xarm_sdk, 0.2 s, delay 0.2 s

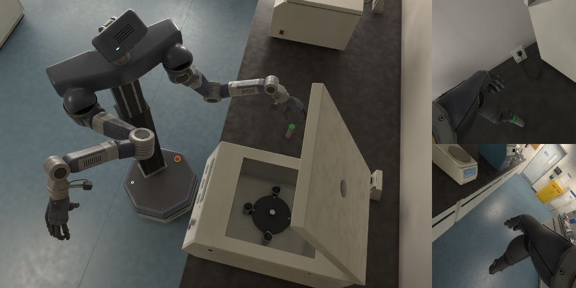R 451 -425 1379, 0 0 -100, 77 -64 0, 96, tips 15 -12 123, 21 106 124, 4 106 125, -13 107 122, -28 104 102. L 418 659 1122, 23 4 -97, -69 -70 -19, 57, tips 15 -11 124, 21 -83 125, 4 -83 125, -12 -84 122, -27 -83 111. Camera 993 -171 2638, -38 25 -89, 52 86 2
right.set_servo_cartesian([451.1, -424.7, 1378.9, -180.0, 0.0, 50.0])
right.set_gripper_position(850)
right.move_thumb(15.0, -12.0, 123.1)
right.move_index(21.1, 105.6, 124.2)
right.move_middle(4.0, 106.3, 125.3)
right.move_ring(-12.5, 106.7, 121.6)
right.move_little(-28.1, 104.4, 102.2)
left.set_servo_cartesian([417.7, 659.2, 1122.1, -169.0, -7.7, -45.7])
left.set_gripper_position(501)
left.move_thumb(15.3, -11.0, 124.3)
left.move_index(20.9, -82.6, 125.1)
left.move_middle(4.1, -82.5, 125.0)
left.move_ring(-12.4, -83.6, 121.6)
left.move_little(-27.1, -83.4, 110.8)

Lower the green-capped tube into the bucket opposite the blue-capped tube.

right.set_servo_cartesian([451.0, -424.6, 1379.0, -180.0, -0.1, 50.0])
left.set_servo_cartesian([396.9, 697.1, 1045.0, -177.9, -7.7, -45.2])
left.set_gripper_position(503)
left.move_thumb(15.2, -10.9, 124.2)
left.move_index(20.9, -82.8, 125.1)
left.move_middle(4.1, -82.7, 125.0)
left.move_ring(-12.4, -83.4, 121.6)
left.move_little(-27.7, -86.1, 110.0)
